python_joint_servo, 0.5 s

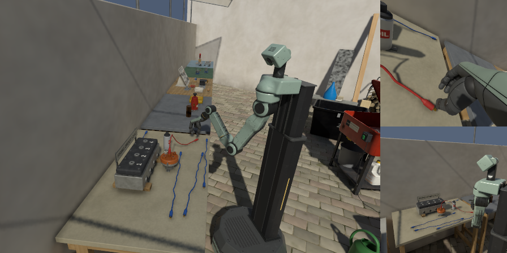R joints 65 20 115 6 -99 -7, 358 -489 66, 0 0 -100, 58 -82 0, 25, tips 19 34 148, 31 78 150, 8 79 149, -13 48 79. Torso joints 593. Base. Camera 887 1122 870, -26 -88 -40, -96 27 4
arm.servo_j([1.126, 0.356, 2.010, 0.105, -1.732, -0.122])
arm.gripper.move(0.025)
arm.move_thumb(0.019, 0.034, 0.148)
arm.move_index(0.031, 0.078, 0.150)
arm.move_middle(0.008, 0.079, 0.149)
arm.move_ring(-0.013, 0.048, 0.079)
torso.move(0.593)
base.move(0.000, 0.000, 0.000)

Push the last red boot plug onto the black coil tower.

arm.servo_j([1.099, 0.298, 2.031, 0.061, -1.689, -0.074])
arm.gripper.move(0.026)
arm.move_thumb(0.019, 0.033, 0.148)
